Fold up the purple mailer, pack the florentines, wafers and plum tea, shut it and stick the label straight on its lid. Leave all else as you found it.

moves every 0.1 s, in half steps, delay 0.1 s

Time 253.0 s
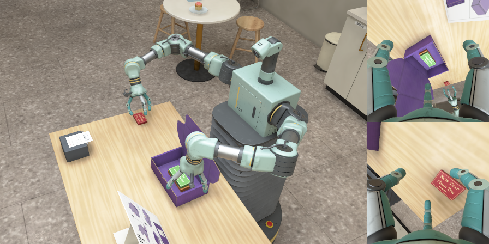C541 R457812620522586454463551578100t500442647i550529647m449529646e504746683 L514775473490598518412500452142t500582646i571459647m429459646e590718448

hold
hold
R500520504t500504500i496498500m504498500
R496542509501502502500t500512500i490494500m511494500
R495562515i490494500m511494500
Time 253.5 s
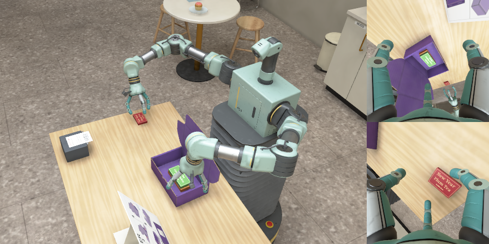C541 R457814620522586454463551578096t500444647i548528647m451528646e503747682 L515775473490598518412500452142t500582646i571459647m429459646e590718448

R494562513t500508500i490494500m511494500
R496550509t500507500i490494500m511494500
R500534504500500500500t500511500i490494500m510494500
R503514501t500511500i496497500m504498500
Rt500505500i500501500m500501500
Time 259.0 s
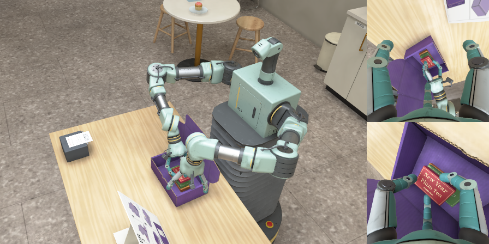C541 R511814513524586455460550576055t500466646i532518647m468517647e480745605 L515775473490598519412500452142t500582646i571459647m429459646e590717448

Rm529496491
R501500502i471496490
Rm529496490
Rm530496490
Ri470496490
Rm531496489
R502500503
R500500504i469496489
Rm532496489
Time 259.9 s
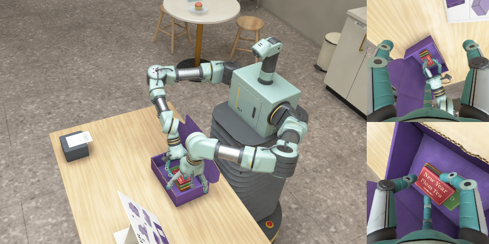C541 R511817513523586455460551576055t500466646i532518647m468517647e480746605 L515775473490598519412500452142t500582646i571459647m429459646e590717448

R500500504i468495489
Rm533496488
Ri468495488
hold
Rt500491500i475500491m526501491 L506496506503502501500t500490500i493504500m508505500
Rt500485500i481504493m520505493 L515494510507504505500t500487500i489506500m511506500
Ri483506494m518506494 L526494513512508509500t500488500i490506500m510506500
Ri484506495m516506495 L530492513514510513500t500492500i491505500m509505500
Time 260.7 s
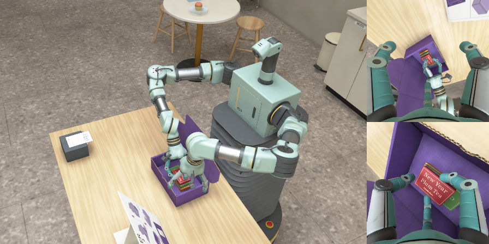C541 R511817514524586455460551576064t500456647i532519646m468519646e480746606 L516775474489597521411500454127t500572647i562464647m438464647e593719446

Ri486505496m514505496 L531492510516510512500t500494500i496502500m504502500
Rt500499500i488504497m512505497 L533492509516510512500t500496500i496502500m503502500
R500496504i489504497m511505497 L532494507516510512500t500502501i494503501m506503501
R500484504i490504498m509505498 L532492507514510513500t500490502i478513500m522513500
R500462504i492504499m508505499 L531492505516508512500t500499500i499501500m501501500
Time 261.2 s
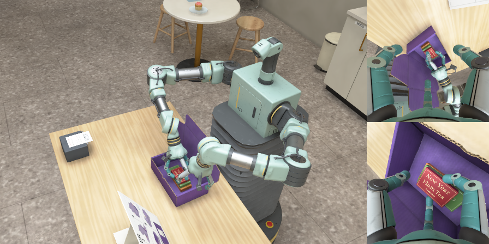C541 R511817514524586455460551576071t500451646i533525645m468525645e480746606 L522773476482593533408496460110t500566647i553469647m447469647e603724441

R501434502i492504499m506502499 L533492504516510512500t500486499i487508499m513508499
R501408502i494502500m504500500 L533494502516510512500t500504498i511494499m489494499
R503392501i496500500m503499500e506432506 L532492503516510512500t500504499m491495499
R504406502i497498500m502498500 L525494504513508511500
R504440502i499498500m501497500 L515494503
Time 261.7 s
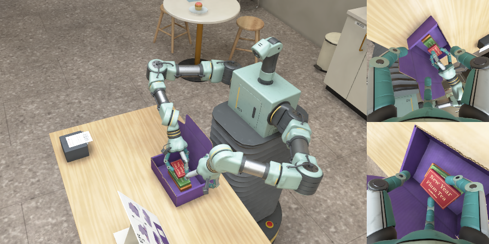C541 R511801514523586455460551576076t500451646i533530646m466529646e481734608 L529772476477586545406492466105t500562647i552470647m448470647e613729438

Ri500497500m500497500 L506496503
Ri501497501m499498501
Ri502498501m498498501
Ri505496501m496498501
Ri507497500m495498500
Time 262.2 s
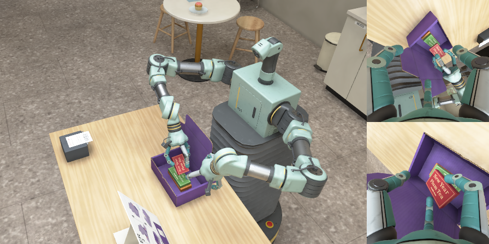C541 R511796514524586455460551576076t500451646i535527647m463526647e481732608 L530772476475585547406491467110t500563647i555469647m445469647e614730438

Rm495499500
R501498502502502499500t500498500i506501500m495501500 L504496502
R494500497502512492500t500489500i511506500m489505500 L509496504505502504500
R489500493505524481500t500486500i513508500m487507500 L519494505509506508500
R484502488507534475500m489506500 L525494507516508512500
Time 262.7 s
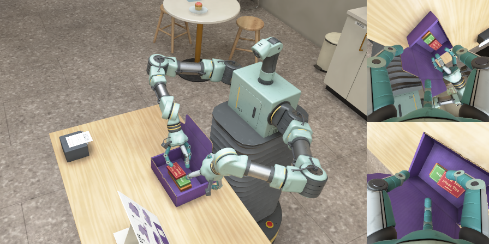C541 R510796513525586455467551579098t500442647i549529647m451528647e481733607 L531772476474583549406490468110t500563647i555469647m445469647e616731437

R483502487507538473500 L527494507516510512500
R482502485507538473500t500498500i502501500 L524494509516510512500
R483502487507538473500 L523494512516510512500
R481504488507538473500 L519494517516510512500
R483504487507538473500 L517494518516510512500
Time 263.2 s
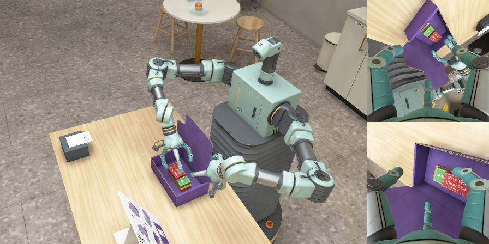C541 R507797510529584453497550587110t500437647i555532647m445532647e481738607 L536771478472575560405485473110t500563647i555469647m445469647e623736436

R483504487507538473500 L515494522516510512500
R483502487507538473500 L512492525514510513500
R484502488507538473500 L511492531514510513500
R484502488507538473500 L507492535516510512500
R484502488509538472500 L504492539516510512500
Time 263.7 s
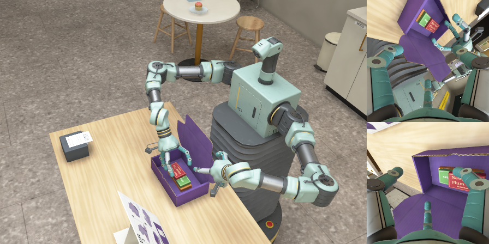C541 R502798506532580449535540585110t500437647i555532647m445532647e480742606 L538769484470564571405479479110t500563647i555469647m445469647e626740436

R483502487507538473500 L500494544516510512500
R483504487507538473500 L497492550516510512500
R483502487507538473500 L495494551516508512500
R483502487507538473500 L495494540
R484502488507536473500 L499496522505502504500
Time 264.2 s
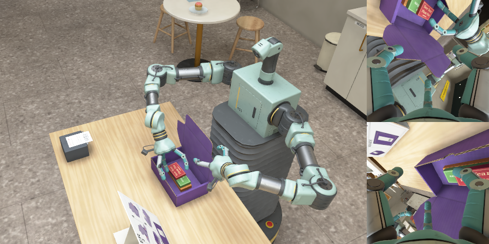C541 R499799502533577445562526574110t500437647i555532647m445532647e480745605 L538768493470554579405473482110t500563647i555469647m445469647e625744435

R486504487507538473500
R486502487507538473500
R483502487507538473500
R484508488507536473500
R489540493505524481500
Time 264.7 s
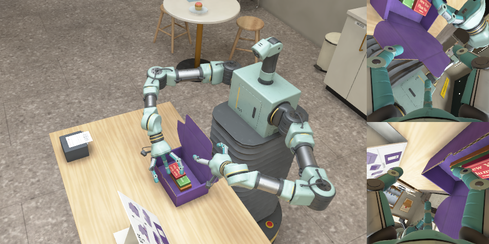C541 R495800499533573440584506554110t500437647i555532647m445532647e480748604 L537768494470552580405473482110t500563647i555469647m445469647e624744435

R496574498
R501592502
R502584503
R502562503
R502544503
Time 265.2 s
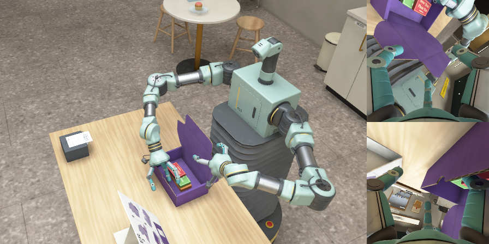C541 R494816498533572439588500547110t500437647i555532647m445532647e481759603 L537768494470553580405473482110t500563647i555469647m445469647e624744435

R502528503
R502520503
R502516503
Ri505500500
Ri508500500
